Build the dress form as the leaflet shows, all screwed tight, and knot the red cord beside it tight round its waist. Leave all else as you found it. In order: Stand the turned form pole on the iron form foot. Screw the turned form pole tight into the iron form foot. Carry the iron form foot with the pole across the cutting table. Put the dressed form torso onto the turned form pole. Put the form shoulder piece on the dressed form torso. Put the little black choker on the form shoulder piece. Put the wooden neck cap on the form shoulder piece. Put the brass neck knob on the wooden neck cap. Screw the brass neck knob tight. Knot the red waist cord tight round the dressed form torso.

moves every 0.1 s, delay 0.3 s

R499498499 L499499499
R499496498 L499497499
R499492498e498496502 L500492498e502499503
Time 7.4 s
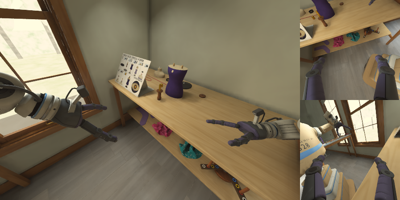C536 R567585315400507504506534594126t500426646i500574647e634571254 L462571313555573540549511414126t500575646i500426647e374534274

R499486498e497490504 L500486498e503495504
R499481498e496484504 L499481499e503489503
R499476499e497481504 L499477499e503484502
R499474499e497481504 L499475499e504483503
R499474498e497481503 L500474499e504483503
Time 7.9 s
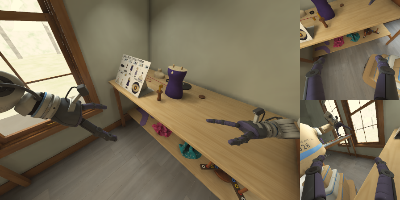C536 R567584315400507504506534594126t500426646i500574647e634573255 L462570313555573540549511414126t500575646i500426647e374537275

R499477498e498480503 L500478499e503483502
R498479499e498481503 L499479499e502484501
R498480499e498482503 L499480499501500500500e501484500
R499481498e498482503 L499482498e501485500
R499481498e497481503 L499482498e501485501
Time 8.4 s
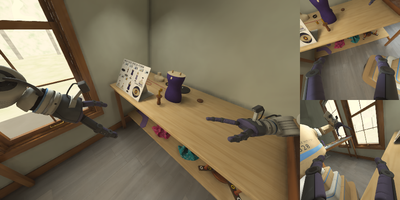C536 R567583317400507504506534594126t500426646i500574647e633574257 L462569315555573540549511414126t500575646i500426647e376538278

R499478499e497480503 L499478499e502483501
R499478499e498480503 L500479499e502483501
R499480498e498481503 L500481499e502484501
R499480498e497481503 L499480499e502483501
R499479498e497480503 L499479499e502483501
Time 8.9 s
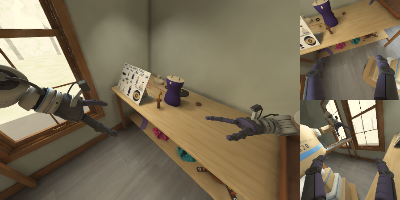C536 R567583319400507504506534594126t500426646i500574647e632574259 L462569316555573541549511414126t500575646i500426647e376539279

R499478499e498479503 L499478499e502482501
R499479499e498480503 L499479498e502483501
R499480498e497482503 L499480498e502485502
R498482498e497482504 L500483499e502486502
R498487498e497484504 L499488499e501490501
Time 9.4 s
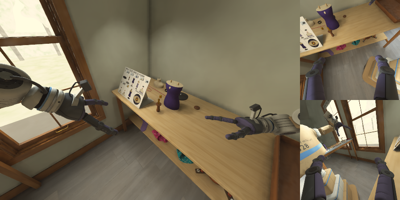C536 R567583320400507504506534594126t500426646i500574647e631574261 L462569318555573541549511414126t500575646i500426647e377541281

R499494498e497492504
L499498499
R499498499
hold
hold
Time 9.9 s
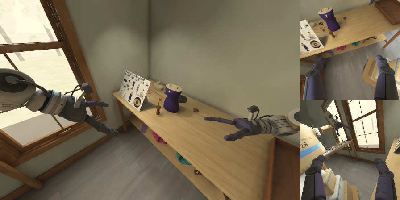C536 R567586320400507504506534594126t500426646i500574647e630575263 L461571318555573541549511414126t500575646i500426647e377543281

hold
B502502502
B506506505
B512511509
B517516514
B522520518
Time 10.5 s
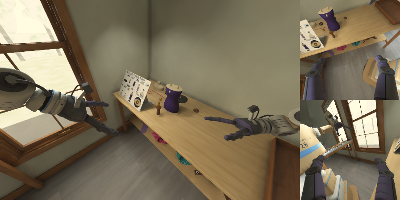C536 R567586320400507504506534594126t500426646i500574647e629575263 L461571318555573541549511414126t500575646i500426647e377542282

B526525522
B530529525
B534533529
B538536532
B540539534
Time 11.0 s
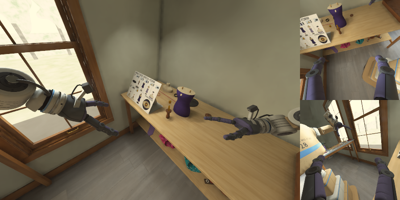C536 R566586320400507504506534594126t500426646i500574647e631575260 L461571318555573541549511414126t500575646i500426647e379543281

B543541536
B544542537
B545544538
B545545539
B544543537
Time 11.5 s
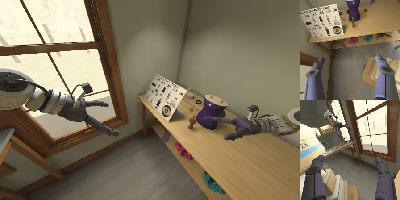C536 R567585320400507504506534594126t500426646i500574647e632575259 L461571318555573541549511414126t500575646i500426647e380542280

L500498497500500500500 B544542537
B541540535
B541539534
B537536531
B534533529
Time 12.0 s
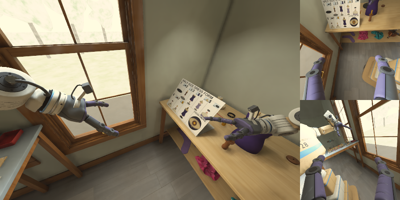C536 R567585320400507504506534594126t500426646i500574647e633574258 L462571318555573541549511414126t500575646i500426647e381542281

B531530527
B526525522
B522521518
B518517515
B512511510
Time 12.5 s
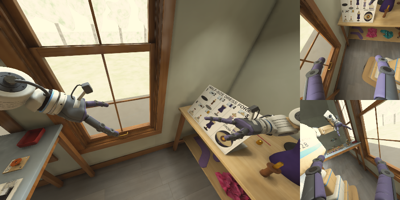C536 R567585320400507504506534594126t500426646i500574647e632574259 L462571318555573541549511414126t500575646i500426647e380542280

B507506506
hold
hold
hold
hold
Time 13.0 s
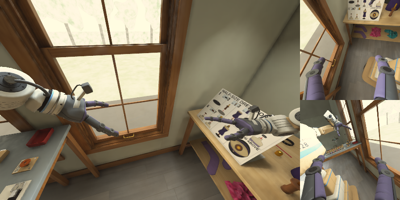C536 R567585320400507504506534594126t500426646i500574647e630574262 L462571318555573541549511414126t500575646i500426647e378542281

hold
hold
hold
R499499498504500498500t500503500i500497500
R500500498509500496500t500512500i500488500e506492497
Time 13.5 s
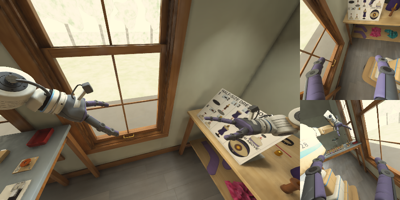C536 R567585320400507504506534594126t500426646i500574647e630574263 L462571318555573541549511414126t500575646i500426647e378542281

R500502499516499493500e509485494
R501504499522498490500t500510500i500489500e509482492
R502505498526498487500t500507499i500490499e510483491
R502506498528497485500t500506500i500489500
R503508498528496484500t500506500i500489500
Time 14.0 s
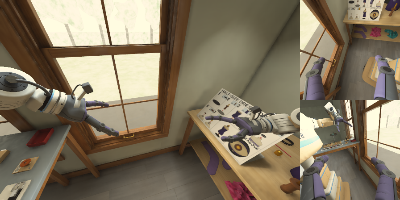C536 R567587320401514505507516598109t500437646i500563647e632571261 L462571318555573541549511414126t500575646i500426647e377542282

R503509498527495483500t500506500i500495500
R504509498526493481500t500507500i500496500
R506511497525493479500t500507500i500497500
R507512495523492477500t500504501i500486500
R508513493521491476500t500500499i500498500
